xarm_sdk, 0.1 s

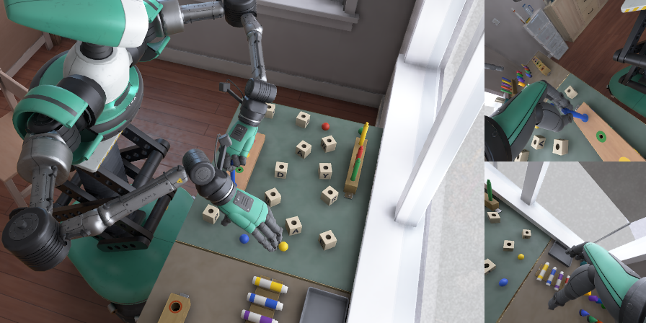R 561 -267 236, 0 -1 -100, 100 0 0, 96, tips 15 -12 123, 21 106 124, 4 106 125, -13 107 122, -28 104 102. L 434 -21 126, 1 0 -100, 30 95 0, 4, tips 15 -34 124, 23 -52 126, 6 -53 125, -10 -42 56, -22 -42 51. Base. Camera 708 -805 1157, -19 60 -78, 95 31 1
right.set_servo_cartesian([561.4, -266.8, 236.2, -180.0, 0.3, 90.1])
right.set_gripper_position(850)
right.move_thumb(15.0, -12.0, 123.1)
right.move_index(21.1, 105.7, 124.2)
right.move_middle(4.0, 106.3, 125.3)
right.move_ring(-12.5, 106.7, 121.6)
right.move_little(-28.1, 104.4, 102.2)
left.set_servo_cartesian([434.3, -20.7, 126.3, 179.9, 0.3, 162.3])
left.set_gripper_position(31)
left.move_thumb(15.4, -34.0, 124.2)
left.move_index(23.4, -52.0, 126.1)
left.move_middle(5.9, -53.1, 125.2)
left.move_ring(-10.2, -42.4, 55.9)
left.move_little(-22.0, -41.6, 51.0)
base.move(0.0, 0.0, 0.0)

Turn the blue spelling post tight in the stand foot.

right.set_servo_cartesian([561.8, -266.4, 235.8, -179.9, 0.3, 90.1])
left.set_servo_cartesian([434.1, -20.6, 125.3, 179.7, 0.1, 134.3])
left.set_gripper_position(0)
left.move_thumb(15.5, -49.3, 119.0)
left.move_index(20.8, -41.6, 122.0)
left.move_middle(6.0, -46.3, 121.1)
left.move_ring(-10.3, -42.5, 55.8)
left.move_little(-21.6, -41.6, 51.0)
